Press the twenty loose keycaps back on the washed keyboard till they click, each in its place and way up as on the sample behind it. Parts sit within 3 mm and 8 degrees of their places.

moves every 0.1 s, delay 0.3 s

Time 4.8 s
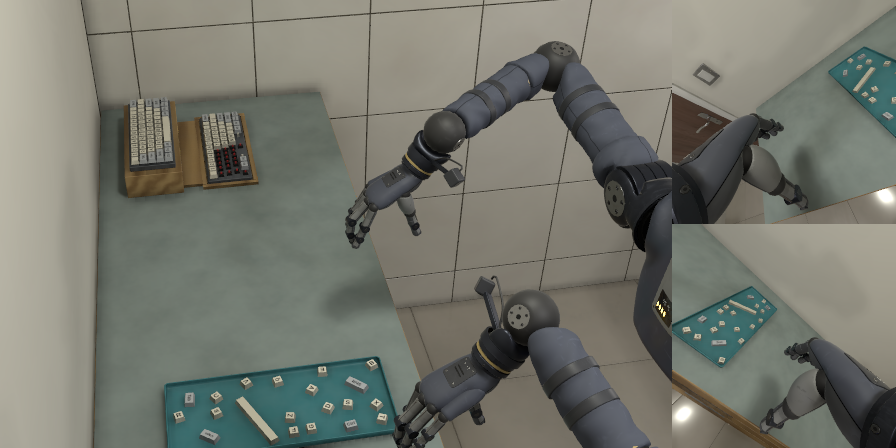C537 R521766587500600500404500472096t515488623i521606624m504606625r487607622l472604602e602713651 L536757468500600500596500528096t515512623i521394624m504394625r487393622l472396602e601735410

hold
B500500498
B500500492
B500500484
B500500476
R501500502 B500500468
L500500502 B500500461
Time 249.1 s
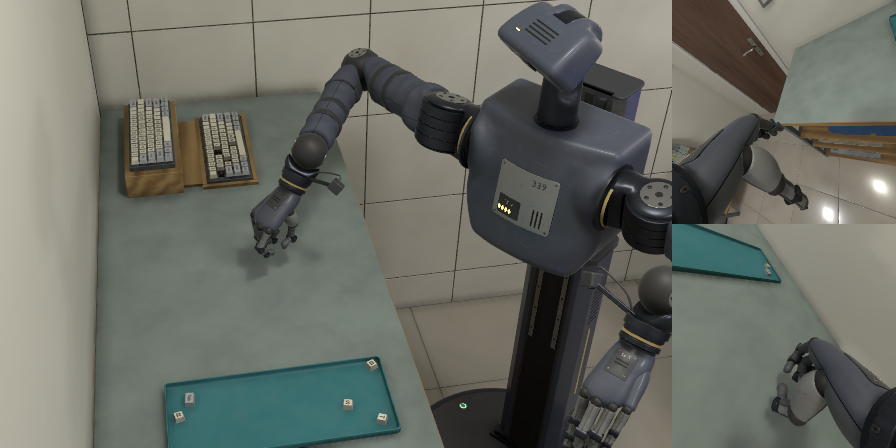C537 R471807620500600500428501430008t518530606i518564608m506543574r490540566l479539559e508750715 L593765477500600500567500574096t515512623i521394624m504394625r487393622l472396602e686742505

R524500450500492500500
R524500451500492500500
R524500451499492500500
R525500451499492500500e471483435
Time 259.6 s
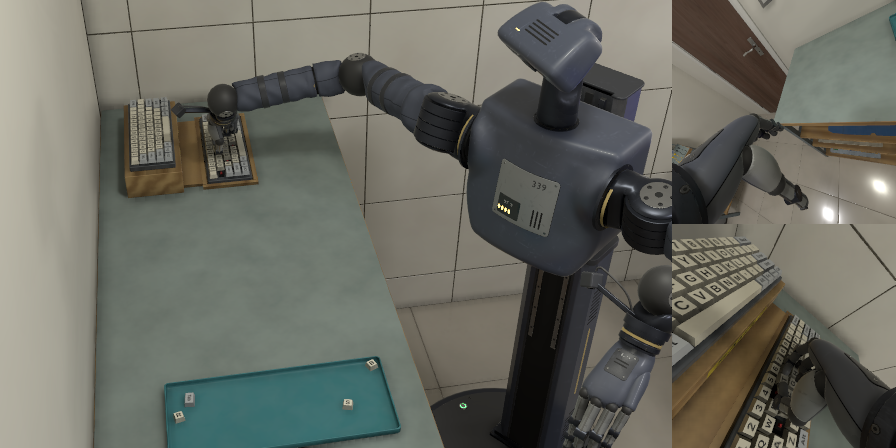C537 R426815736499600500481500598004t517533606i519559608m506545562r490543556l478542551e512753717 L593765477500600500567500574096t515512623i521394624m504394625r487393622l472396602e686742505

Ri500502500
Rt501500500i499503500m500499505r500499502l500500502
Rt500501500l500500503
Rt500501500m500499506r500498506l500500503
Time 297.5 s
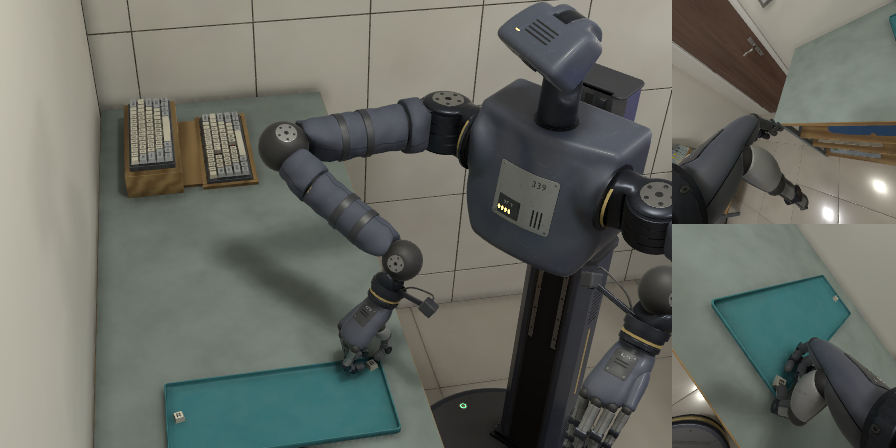C537 R515820557512599508417515446011t517528606i518566607m507543574r490540566l479539559e474739619 L593765477500600500567500574096t515512623i521394624m504394625r487393622l472396602e686742505

R496501498
R495501497
R495500497
R495500497
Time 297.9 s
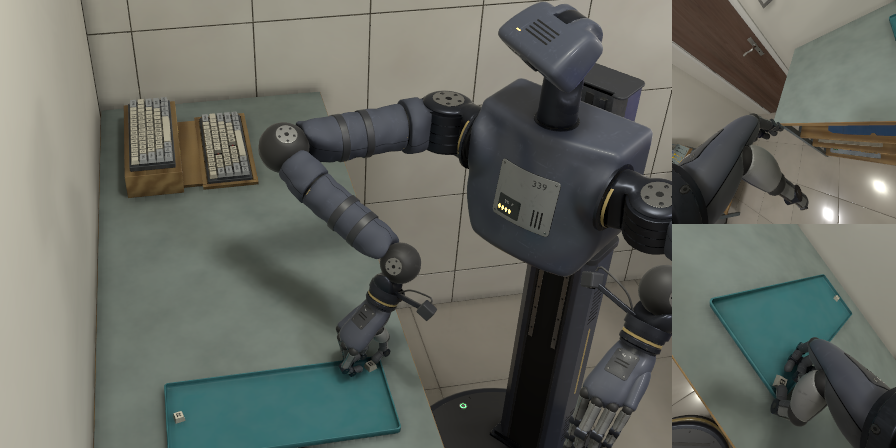C537 R513820557512599508417515446011t517528606i518566607m507543574r490540566l479539559e474739619 L593765477500600500567500574096t515512623i521394624m504394625r487393622l472396602e686742505

R495500497
R494500496e500496500
R494500496
R494499496
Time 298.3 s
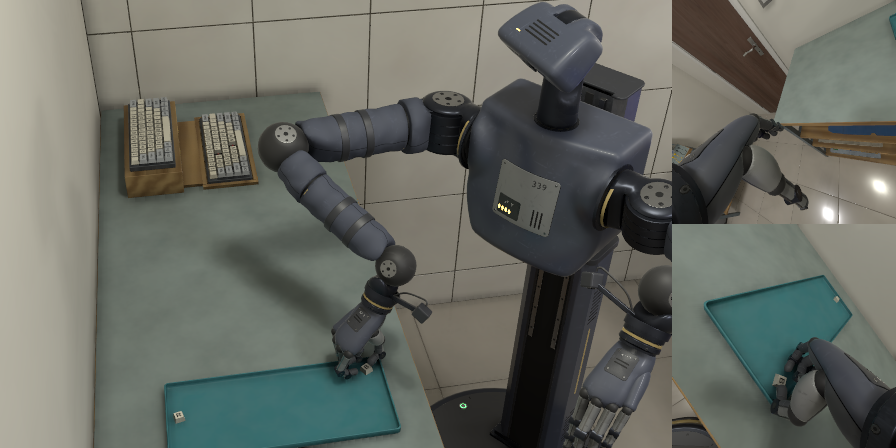C537 R511821555512599508417514446011t517528606i518566607m507543574r490540566l479539559e474739619 L593765477500600500567500574096t515512623i521394624m504394625r487393622l472396602e686742505

R494499496
R497496498499500501500
R501492501498500503500
R502489502497500506500
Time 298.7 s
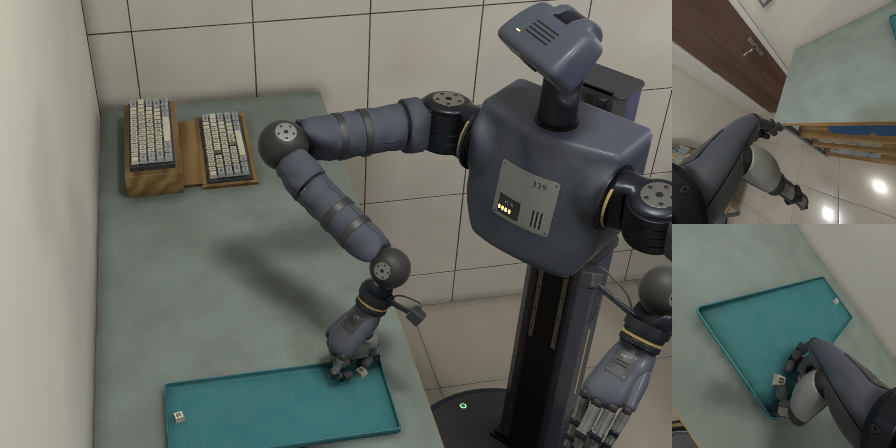C537 R508820553512599508417514446011t517528606i518566607m507543574r490540566l479539559e474738620 L593765477500600500567500574096t515512623i521394624m504394625r487393622l472396602e686742505

R503488501496500507500
R503490501496500506500
R503493502496500505500
R502497502
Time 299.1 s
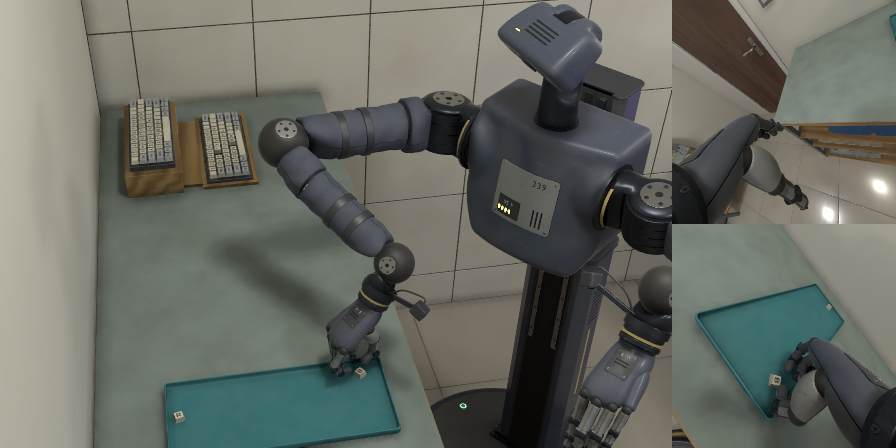C537 R509816554505600503416506446011t517528606i518566607m507543574r490540566l479539559e474736619 L593765477500600500567500574096t515512623i521394624m504394625r487393622l472396602e686742505

hold
hold
R500500500500500501500
hold
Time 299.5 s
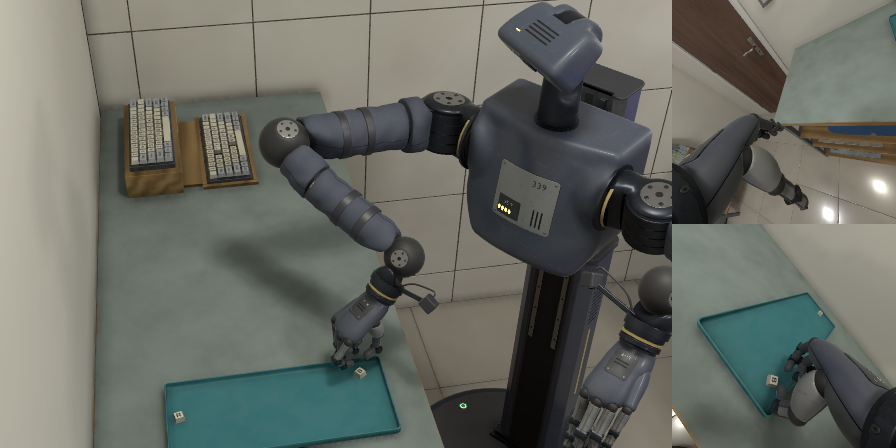C537 R509814554500600500416500446011t517528606i518566607m507543574r490540566l479539559e475736618 L593765477500600500567500574096t515512623i521394624m504394625r487393622l472396602e686742505

hold
R500500500500503500500
R500500500500507500500
R500500500500511500500e504501490
R500501500500515500500
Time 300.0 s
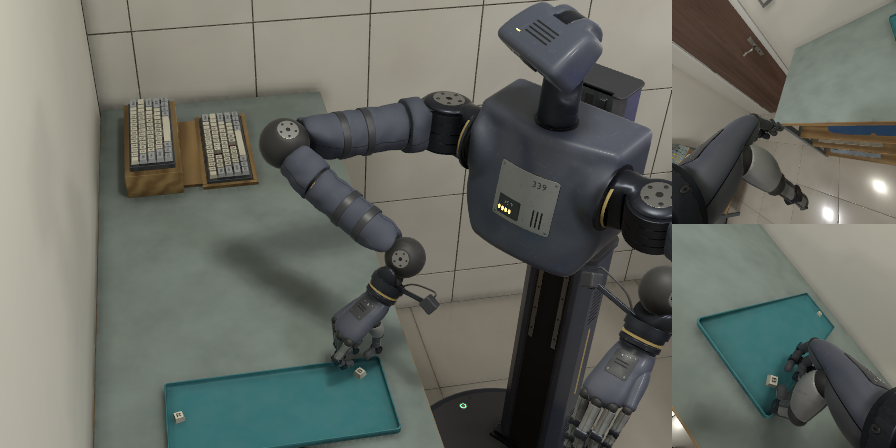C537 R509814554499600500416499446011t517528606i518566607m507543574r490540566l479539559e475736617 L593765477500600500567500574096t515512623i521394624m504394625r487393622l472396602e686742505

R500500500500518500500
R501500501500518500500
R501501501500518500500e506504486
R500501501500519500500 Le501498501
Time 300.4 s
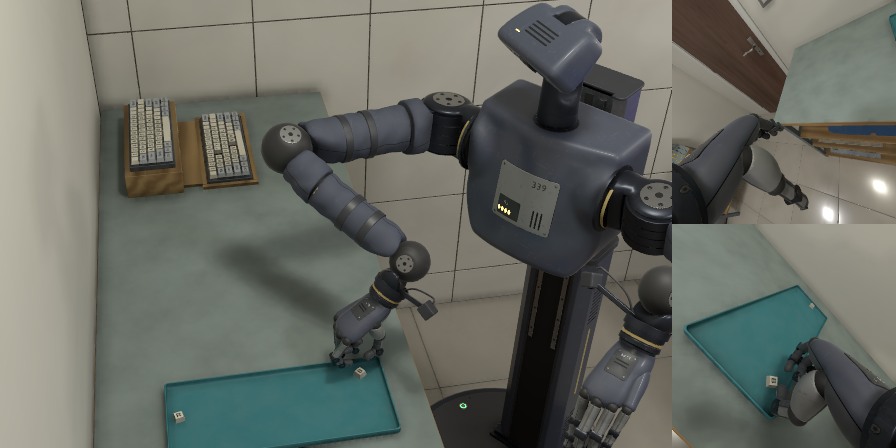C537 R509815554499600500407499463011t517528606i518566607m507543574r490540566l479539559e477738612 L593765477500600500567500574096t515512623i521394624m504394625r487393622l472396602e686742505

R500501500500518500500
R501501500501518500500
R500500500500518500500
R501501501500518500500e506499489
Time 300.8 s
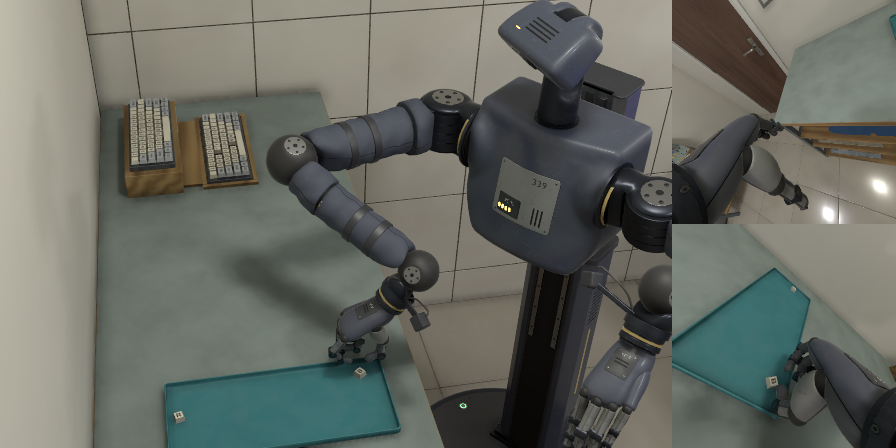C537 R509815554500600500400500491011t517528606i518566607m507543574r490540566l479539559e479741607 L593766477500600500567500574096t515512623i521394624m504394625r487393622l472396602e686741505

R501501501500517500500e507490487
R500500500500516500500e508488488 Le501499501
R500500500500512500500e507490490
R500500500500507500500
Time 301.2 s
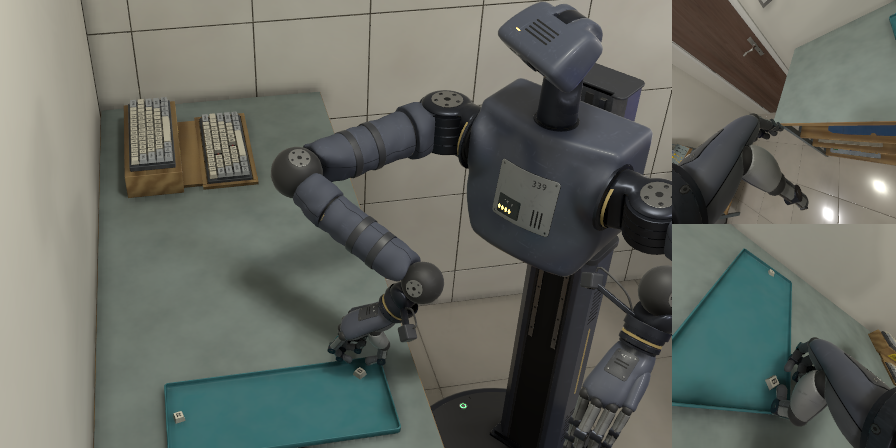C537 R510815554500600500402500518011t517528606i518566607m507543574r490540566l479539559e482741602 L593765477500600500567500574096t515512623i521394624m504394625r487393622l472396602e686741505

R500500500500504500500
hold
hold
hold
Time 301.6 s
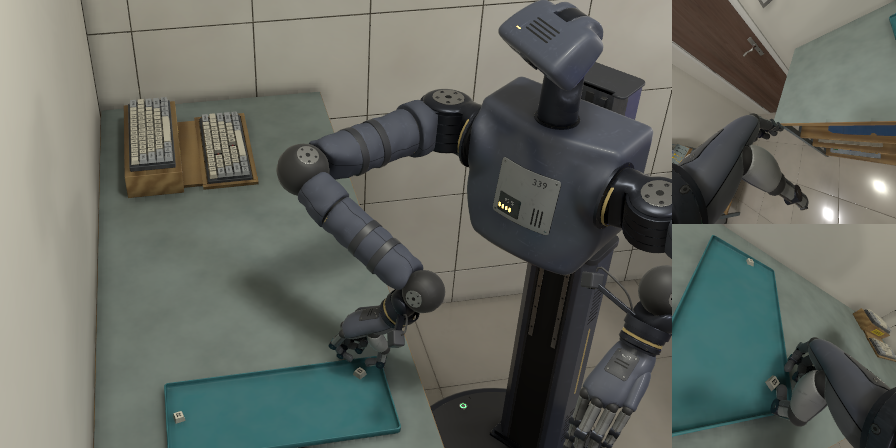C537 R510815554500600500406500534011t517528606i518566607m507543574r490540566l479539559e484739600 L593766477500600500567500574096t515512623i521394624m504394625r487393622l472396602e686741505

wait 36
R500500499500502500500
R500500497500503500500
R501500497500503500500e502498497
R501500497500503500500e503496496
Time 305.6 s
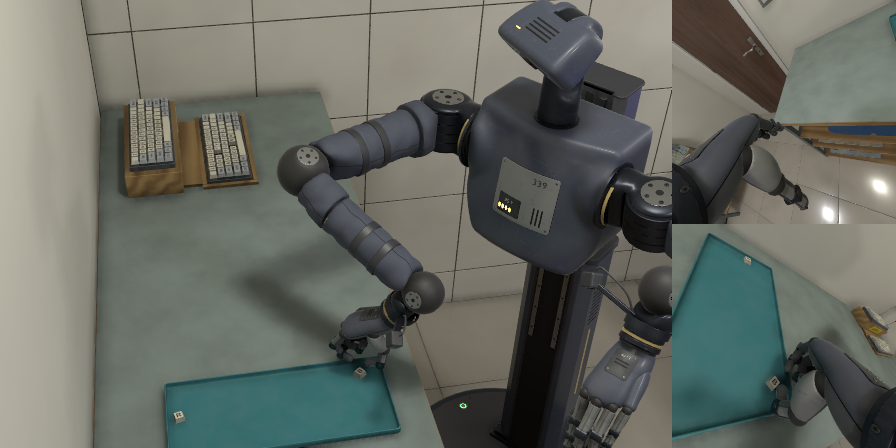C537 R510815554500600500406500535011t517528606i518566607m507543574r490540566l479539559e484739599 L593765477500600500567500574096t515512623i521394624m504394625r487393622l472396602e686741505

R500499498500502500500t500503499i500498499r500500499l500500499e502495497 Le500499500
R500499500500501500500t500501500i500500501r500500501l501500500
Rt500502500i500498500r500501500
Rt500504499i500496499m500500498r500501498l500501498
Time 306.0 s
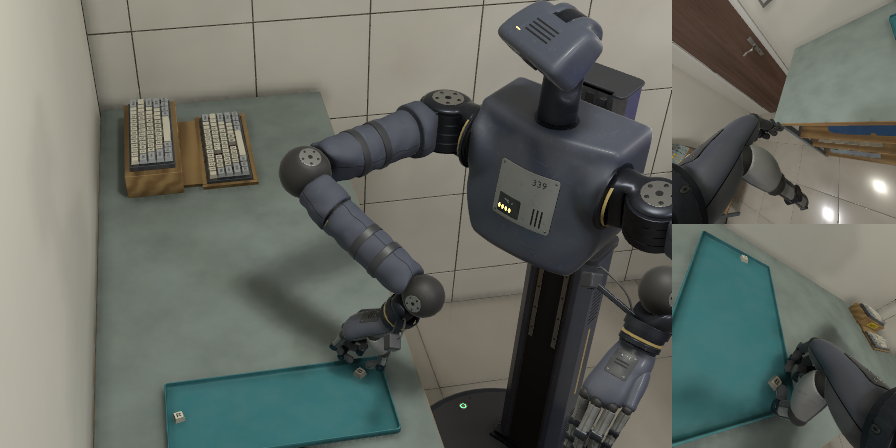C537 R510816553500600500408500539011t517528606i518566607m507543574r490540566l479539559e485738598 L593766477500600500567500574096t515512623i521394624m504394625r487393622l472396602e686741505

Rt500500501i500499500m500500501r500501500l499500500
Rr500500501l500500501
Rt500498501i500502501
hold
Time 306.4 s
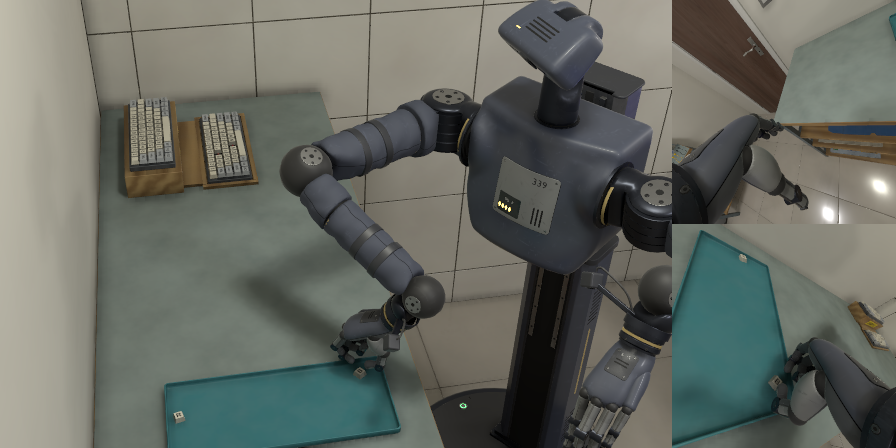C537 R510815553500600500408500539007t517531606i518563607m507543573r490541565l478539559e485738598 L593766477500600500567500574096t515512623i521394624m504394625r487393622l472396602e686741505

hold
R499504500
R499509500
R500510500
R500509500
R500507500
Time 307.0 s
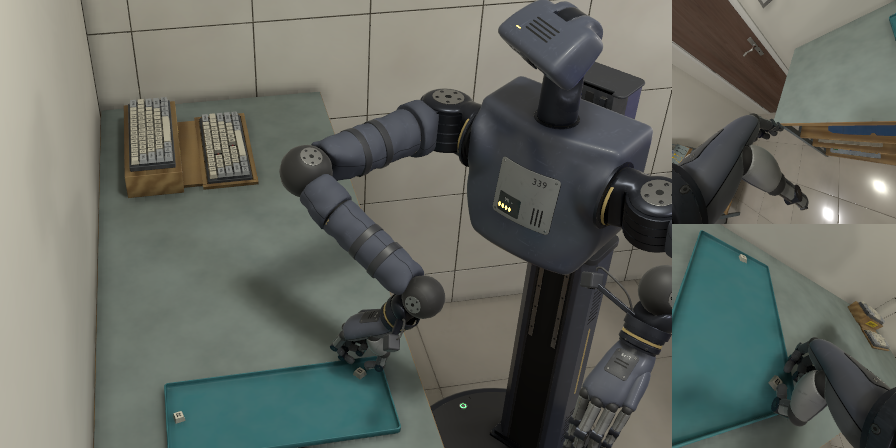C537 R510817553500600500408500539009t517530607i518565608m507543574r490541566l479539560e485739598 L593765477500600500567500574096t515512623i521394624m504394625r487393622l472396602e686741505

R500504500
hold
hold
Rt500504500i500496500
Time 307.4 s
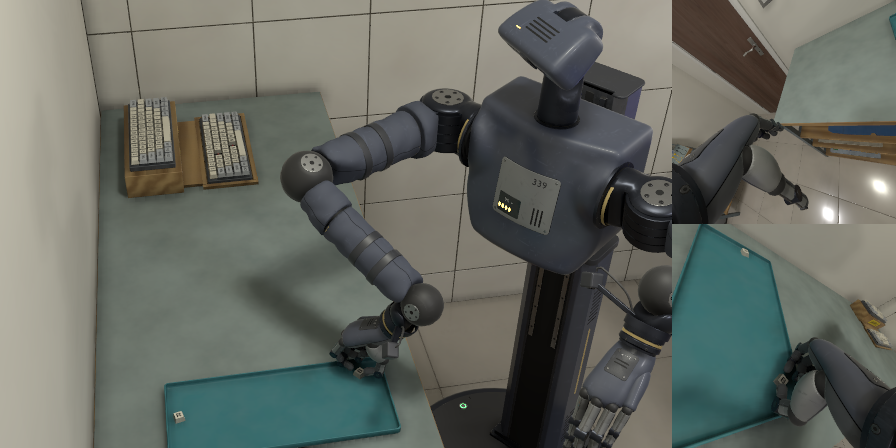C537 R510820553500600500408500539009t517530607i518565608m507543574r490541566l479539560e486741597 L593765477500600500567500574096t515512623i521394624m504394625r487393622l472396602e686741505

Rt500505500i500495500
Ri500495500
Ri501495500
Rt500499499i500498499
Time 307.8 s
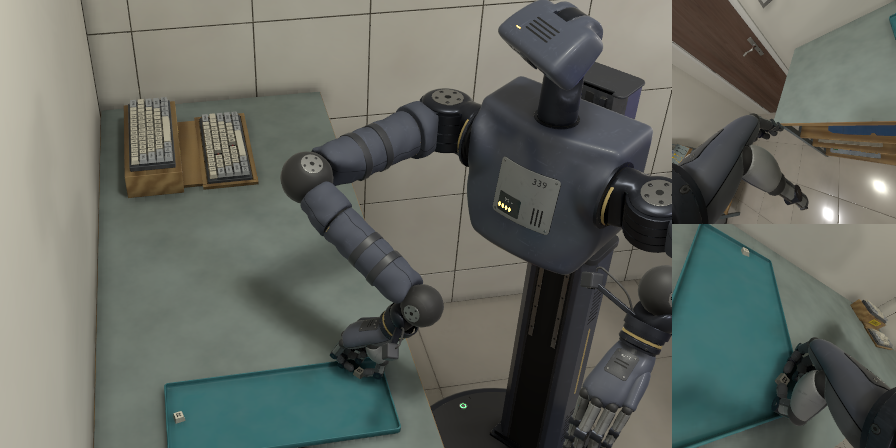C537 R510820553500600500408500539005t517533607i518562608m507543574r490541566l479539560e486741597 L593765477500600500567500574096t515512623i521394624m504394625r487393622l472396602e686741505

Rt501501497i501496497m500500498r500500498l500500498
Rt501504497i501495497m500500497r500500497
Rt501505497m500500497l501500497
Rt500506497i501494497m500500497r500500497
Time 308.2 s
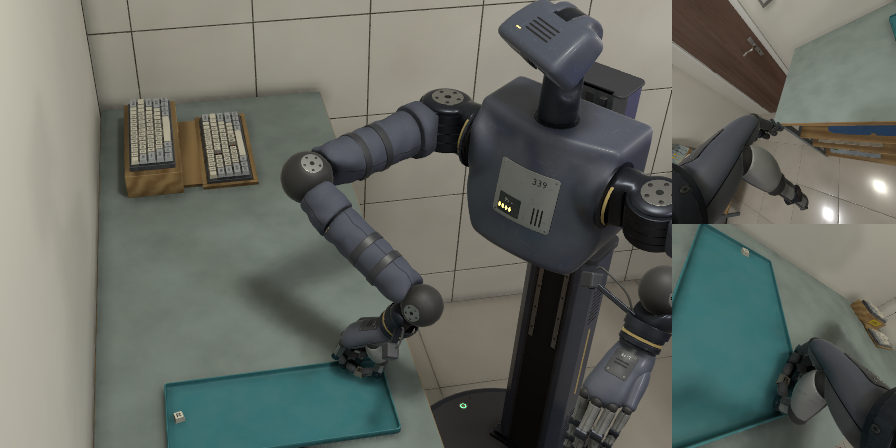C537 R510820553500600500408500539004t517532606i518559608m507543574r490541566l479539559e486741597 L593765477500600500567500574096t515512623i521394624m504394625r487393622l472396602e686741505

Rt500506497m500500497r500500497l501501497
Rm500500497r500500497
Rm500500497r500500497l500500498
Rm500500497r500500497l500500498
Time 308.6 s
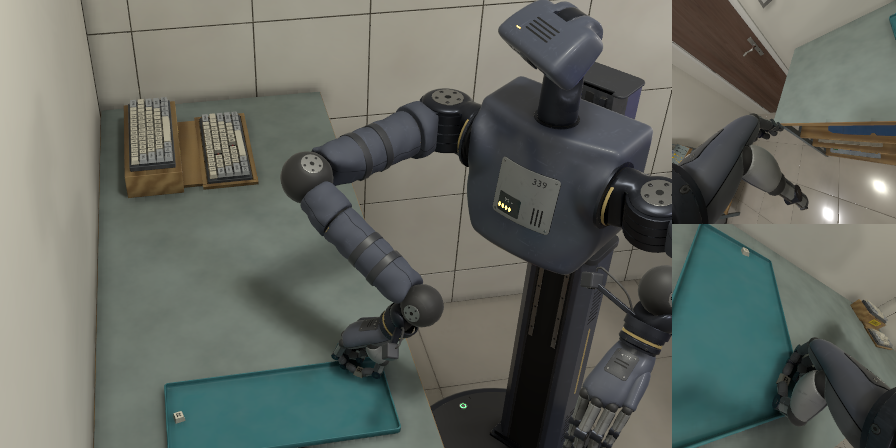C537 R510820553500600500408500539003t518533606i518559608m507543570r490540562l479540556e486741597 L593765477500600500567500574096t515512623i521394624m504394625r487393622l472396602e686741505

R500499500
R499491501m500500497r500501498l500501498
R496481504
R489474514500499500500
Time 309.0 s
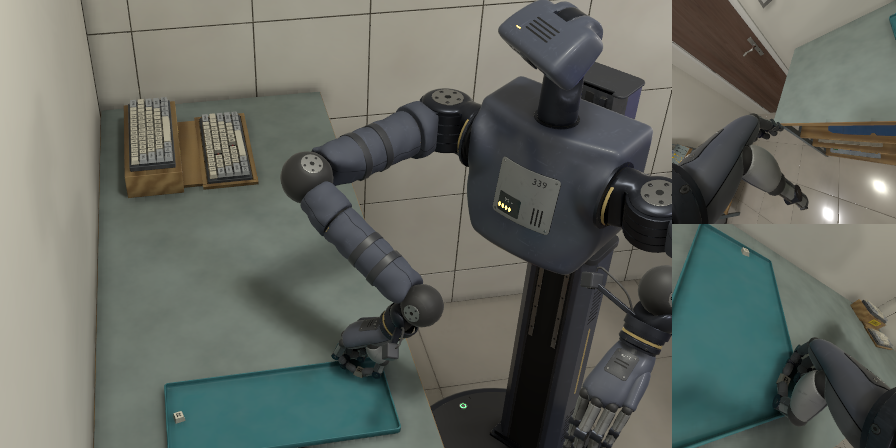C537 R510820553500600500408500539003t518533606i518559608m507543566r491540558l479540553e486741597 L593765477500600500567500574096t515512623i521394624m504394625r487393622l472396602e686741505

R481469525500497500500m500501499r499501499l500501499e483473530
R476467532500496500500e484460537
R474469535500496499500e485462544
R472476537500496499500m500501499r500501499
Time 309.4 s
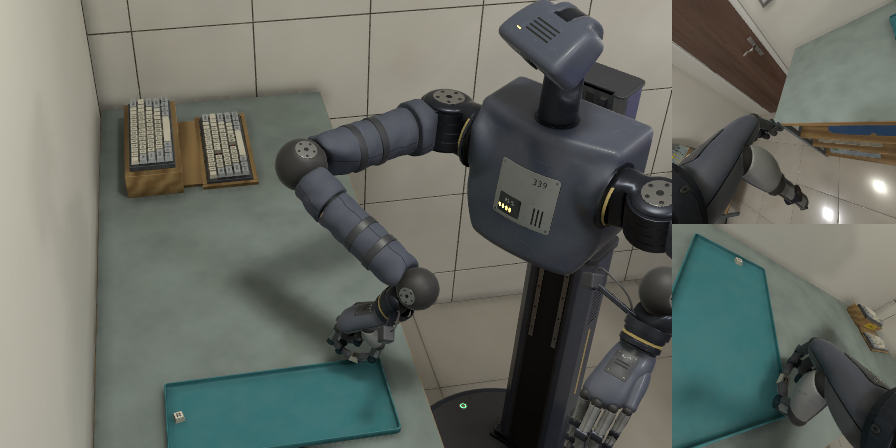C537 R505809559499600500407500537003t518533606i518559608m507544564r490541557l479541552e481733605 L593766477500600500567500574096t515512623i521394624m504394625r487393622l472396602e686741505

R469484540501496500500
R467492541501496501500
R467498542500496500500
R468500543500495500500
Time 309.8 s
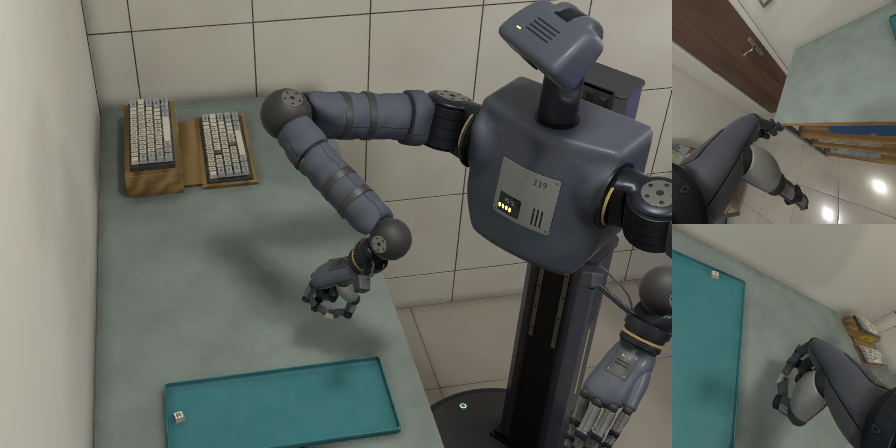C537 R493799575500600500405500531004t518533606i518559608m507545563r490542556l478542551e474722628 L593765477500600500567500574096t515512623i521394624m504394625r487393622l472396602e686741505

R468500543501495501500
R468500543501495501500
R467500543500496500500
R468500543500496500500
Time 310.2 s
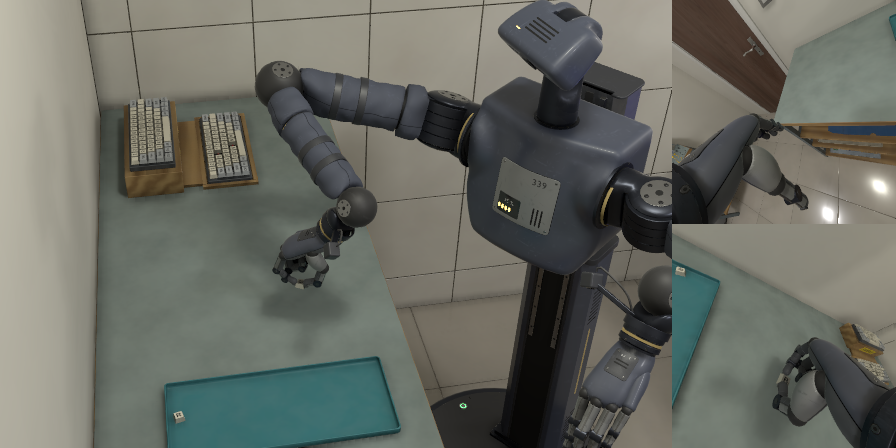C537 R477798596500600500403500523004t518533606i518559608m507545563r490543556l478542551e472725657 L593765477500600500568500574096t515512623i521394624m504394625r487393622l472396602e686741505

R470500545500495500500
R471500546500495501500
R473500547500495501500
R475500548501495500500
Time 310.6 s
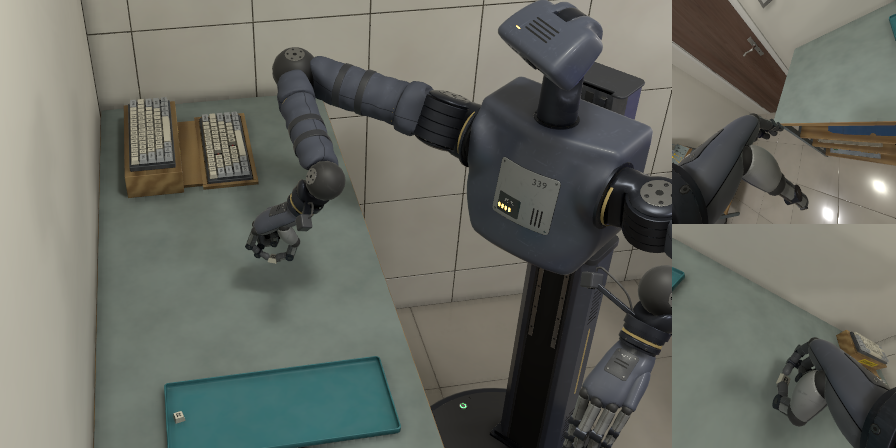C537 R463798615501600500401501516004t518533606i518559608m507545563r490543556l478542551e481735688 L593765477500600500567500574096t515512623i521394624m504394625r487393622l472396602e686741505

R476500549501495500500
R479500549500495501500
R481500550500495501500
R483500551500495500500
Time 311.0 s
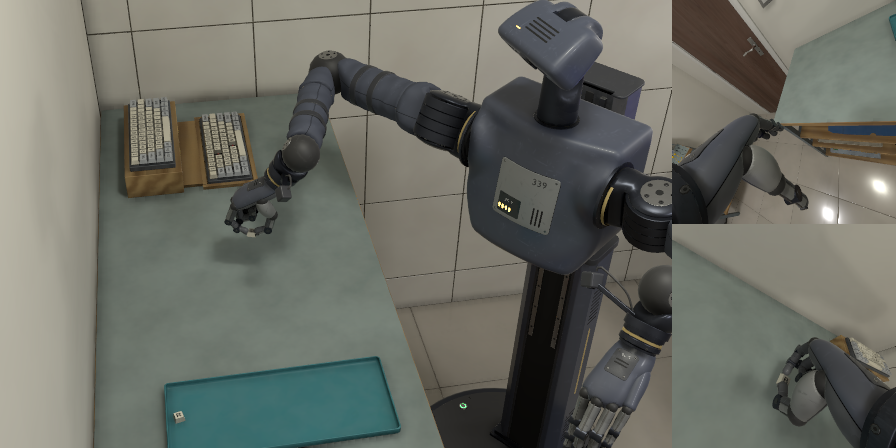C537 R453798634501600500400501509004t518533606i518559608m507545563r490543556l478542551e500749710 L593765477500600500567500574096t515512623i521394624m504394625r487393622l472396602e686741505

R485500552500495500500
R487500552501495501500
R489500552501495501500e534508511
R491500553500495500500e531508508
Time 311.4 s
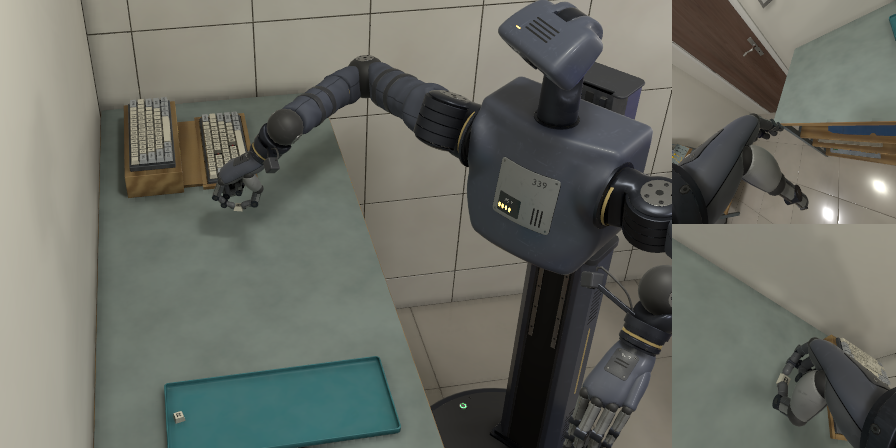C537 R445798657501600499400501502004t518533606i518559608m507545563r490543556l478542551e520757720 L593765477500600500567500574096t515512623i521394624m504394625r487393622l472396602e686741505

R492500553500495500500e526505506
R493500553500495500500e522502505
R494500553501495500500e519501504
R494500554501495501500e514502502
